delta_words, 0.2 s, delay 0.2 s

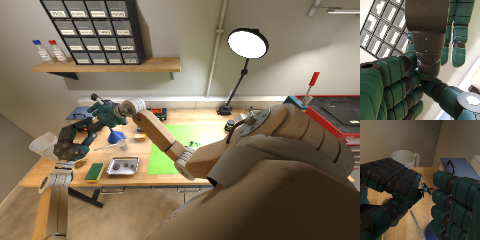R -427 432 435, -89 43 15, 12 -9 99, 36, tips 0 -32 180, 43 30 184, 14 30 184, -14 30 184, -43 30 184. L -478 445 418, 9 -32 94, 51 83 23, 0, tips 0 15 180, 43 -5 183, 14 -6 183, -14 -5 183, -43 -5 183. Camera 731, 0 70 71, 100 0 0

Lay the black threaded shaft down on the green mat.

R left 7 down 2 away 2 tipaway 0 open 1t500499500i500500500m500500500r500500500l500500500 L right 0 tipaway 0t500495498i500503499m500503498r500503499l500503499
